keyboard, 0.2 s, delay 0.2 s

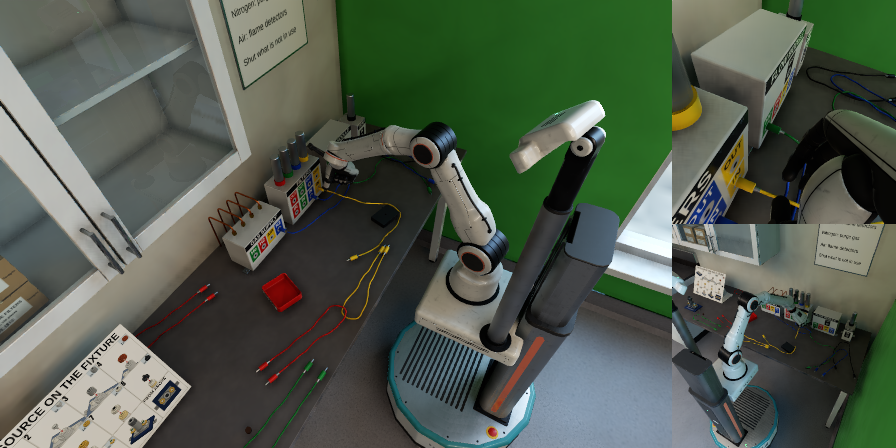R -105 1119 1252, -39 92 1, 50 21 84, 9, tips 24 45 155, 25 89 157, 9 61 105, -14 57 94, -30 56 84. Base. Camera 2049, -5 73 68, 100 7 0

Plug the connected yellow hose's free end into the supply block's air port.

> r1 s2 x1 B -26 28 0.0
